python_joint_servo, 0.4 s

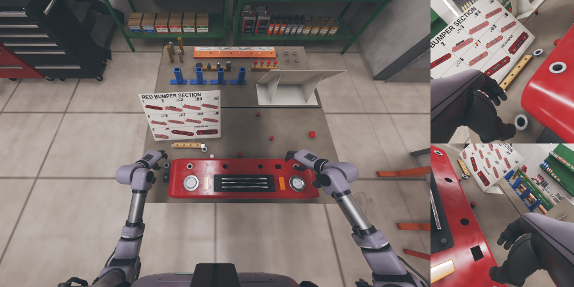R joints -20 49 114 58 -50 -22, 391 -390 142, 3 1 -100, 82 57 3, 40, tips 15 19 124, 23 74 126, 5 75 125, -11 40 66, -27 38 59. L joints -13 13 112 24 -62 -17, 410 290 92, 3 -1 -100, -94 34 -3, 44, tips 15 -17 125, 23 -77 126, 5 -76 126, -11 -40 66, -27 -38 59. Torso joints 668. Base. Head 0 69. Camera 216 0 875, 36 0 -93, 0 -100 0
right.servo_j([-0.346, 0.848, 1.996, 1.013, -0.880, -0.382])
right.gripper.move(0.040)
right.move_thumb(0.015, 0.019, 0.124)
right.move_index(0.023, 0.074, 0.126)
right.move_middle(0.005, 0.075, 0.125)
right.move_ring(-0.011, 0.040, 0.066)
right.move_little(-0.027, 0.038, 0.059)
left.servo_j([-0.222, 0.231, 1.957, 0.416, -1.075, -0.298])
left.gripper.move(0.044)
left.move_thumb(0.015, -0.017, 0.125)
left.move_index(0.023, -0.077, 0.126)
left.move_middle(0.005, -0.076, 0.126)
left.move_ring(-0.011, -0.040, 0.066)
left.move_little(-0.027, -0.038, 0.059)
torso.move(0.668)
base.move(0.000, 0.000, 0.000)
head.move(-0.001, 1.201)

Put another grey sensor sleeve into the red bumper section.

right.servo_j([-0.346, 0.849, 1.995, 1.014, -0.879, -0.383])
right.move_little(-0.027, 0.038, 0.060)
left.servo_j([-0.202, 0.185, 1.773, 0.419, -0.931, -0.396])
left.move_thumb(0.015, -0.018, 0.125)
